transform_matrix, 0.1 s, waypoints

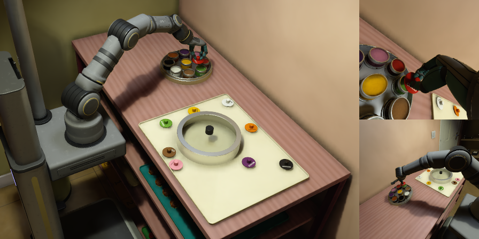R 644 175 100, 9 -4 -99, 95 -29 10, 8, tips 13 27 104, 17 47 105, 4 49 106. Base. Camera -244 -1098 1141, 40 62 -67, 86 -50 5
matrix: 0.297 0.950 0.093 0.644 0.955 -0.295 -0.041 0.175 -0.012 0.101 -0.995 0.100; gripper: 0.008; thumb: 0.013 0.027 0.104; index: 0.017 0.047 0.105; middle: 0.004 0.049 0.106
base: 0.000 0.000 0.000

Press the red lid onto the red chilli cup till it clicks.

matrix: 0.122 0.987 0.104 0.697 0.993 -0.121 -0.010 0.206 0.003 0.104 -0.995 0.090; gripper: 0.000; thumb: 0.013 0.038 0.101; index: 0.017 0.041 0.103; middle: 0.004 0.044 0.104
base: 0.001 0.001 0.000
